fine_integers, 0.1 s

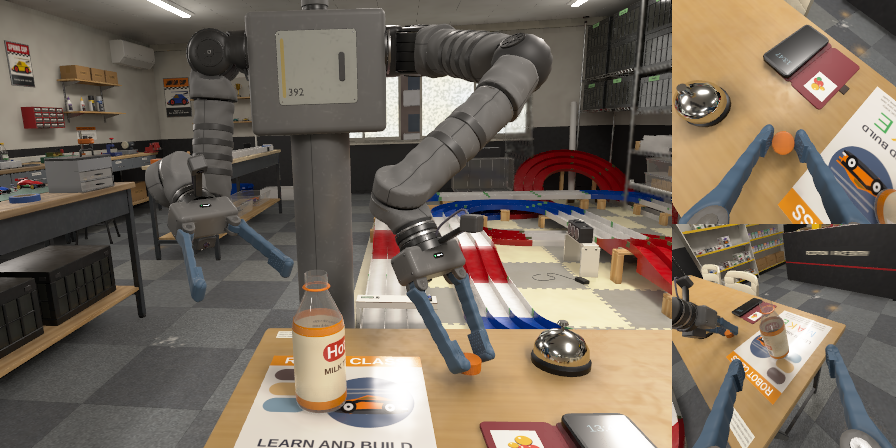R 579 -114 844, 68 54 -49, 62 -78 0, 124. L 638 191 738, 49 30 -82, 52 -85 0, 32. Camera 1216 2 1049, -98 2 -21, 3 100 -3
57850,-11372,84371,-23266,-8124,-13540,12369,63817,19107,73761,-27433,-7750,-8583,3204

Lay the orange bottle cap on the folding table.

57768,-11489,84423,-23312,-8079,-13463,12369,63728,19158,72695,-27481,-7693,-8666,2739
